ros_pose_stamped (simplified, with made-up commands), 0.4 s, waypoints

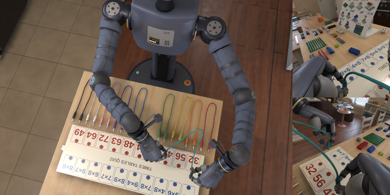R 626 127 128, -19 43 -88, 88 48 4, 0, tips 13 36 124, 16 57 126, 6 45 64, -10 43 57, -22 42 52. L 686 256 131, -8 -47 -88, -96 27 -6, 0, tips 14 -35 124, 16 -57 126, 7 -45 63, -10 -43 57, -22 -42 51. Base. Camera 854 120 1291, -36 -10 -93, -23 97 -1
right_pose: {position: {x: 0.6259, y: 0.1269, z: 0.1277}, orientation: {x: -0.491, y: -0.837, z: -0.139, w: 0.196}}
right_gripper: {position: 0.0000}
right_thumb: {thumb_x: 0.0135, thumb_y: 0.0362, thumb_z: 0.1243}
right_index: {index_x: 0.0160, index_y: 0.0572, index_z: 0.1258}
right_middle: {middle_x: 0.0065, middle_y: 0.0450, middle_z: 0.0638}
right_ring: {ring_x: -0.0098, ring_y: 0.0426, ring_z: 0.0565}
right_little: {little_x: -0.0219, little_y: 0.0417, little_z: 0.0516}
left_pose: {position: {x: 0.6864, y: 0.2562, z: 0.1313}, orientation: {x: 0.580, y: -0.777, z: 0.170, w: 0.176}}
left_gripper: {position: 0.0004}
left_thumb: {thumb_x: 0.0138, thumb_y: -0.0354, thumb_z: 0.1243}
left_index: {index_x: 0.0159, index_y: -0.0565, index_z: 0.1257}
left_middle: {middle_x: 0.0067, middle_y: -0.0450, middle_z: 0.0634}
left_ring: {ring_x: -0.0103, ring_y: -0.0429, ring_z: 0.0566}
left_little: {little_x: -0.0219, little_y: -0.0418, little_z: 0.0513}
base: {forward: 0.0000, left: 0.0000, turn_left: 0.000}

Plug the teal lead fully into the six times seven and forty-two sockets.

right_pose: {position: {x: 0.6522, y: 0.1376, z: 0.0841}, orientation: {x: -0.535, y: -0.786, z: -0.173, w: 0.256}}
right_thumb: {thumb_x: 0.0153, thumb_y: 0.0473, thumb_z: 0.1207}
right_index: {index_x: 0.0178, index_y: 0.0458, index_z: 0.1219}
right_middle: {middle_x: 0.0064, middle_y: 0.0449, middle_z: 0.0630}
right_ring: {ring_x: -0.0099, ring_y: 0.0427, ring_z: 0.0567}
right_little: {little_x: -0.0214, little_y: 0.0408, little_z: 0.0523}
left_pose: {position: {x: 0.7312, y: 0.2661, z: 0.0848}, orientation: {x: 0.637, y: -0.707, z: 0.207, w: 0.227}}
left_gripper: {position: 0.0000}
left_thumb: {thumb_x: 0.0159, thumb_y: -0.0489, thumb_z: 0.1198}
left_index: {index_x: 0.0178, index_y: -0.0446, index_z: 0.1215}
left_middle: {middle_x: 0.0067, middle_y: -0.0450, middle_z: 0.0624}
left_ring: {ring_x: -0.0103, ring_y: -0.0428, ring_z: 0.0557}
left_little: {little_x: -0.0215, little_y: -0.0417, little_z: 0.0514}
base: {forward: 0.0000, left: 0.0000, turn_left: -0.001}
